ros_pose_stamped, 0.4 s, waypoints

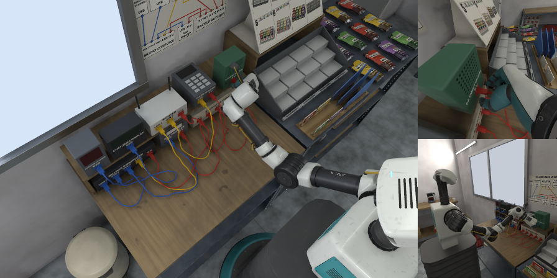R 684 -263 1001, 65 -4 -76, -7 -100 -1, 20, tips 15 22 124, 15 72 126, 7 43 73, -10 40 63, -22 40 58. Base. Camera 162 412 1967, 35 -36 -86, -66 -75 5
pose: {position: {x: 0.6844, y: -0.2629, z: 1.0011}, orientation: {x: 0.936, y: -0.037, z: 0.350, w: 0.006}}
gripper: {position: 0.0205}
thumb: {thumb_x: 0.0151, thumb_y: 0.0221, thumb_z: 0.1240}
index: {index_x: 0.0148, index_y: 0.0719, index_z: 0.1257}
middle: {middle_x: 0.0066, middle_y: 0.0433, middle_z: 0.0727}
ring: {ring_x: -0.0100, ring_y: 0.0404, ring_z: 0.0631}
little: {little_x: -0.0219, little_y: 0.0401, little_z: 0.0575}
base: {forward: 0.0000, left: 0.0000, turn_left: 0.000}

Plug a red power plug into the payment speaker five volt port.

pose: {position: {x: 0.6283, y: -0.2620, z: 1.0316}, orientation: {x: 0.936, y: -0.037, z: 0.350, w: 0.006}}
thumb: {thumb_x: 0.0151, thumb_y: 0.0222, thumb_z: 0.1240}
index: {index_x: 0.0147, index_y: 0.0722, index_z: 0.1252}
middle: {middle_x: 0.0065, middle_y: 0.0434, middle_z: 0.0740}
ring: {ring_x: -0.0100, ring_y: 0.0404, ring_z: 0.0661}
little: {little_x: -0.0215, little_y: 0.0399, little_z: 0.0581}
base: {forward: 0.0001, left: 0.0001, turn_left: 0.001}
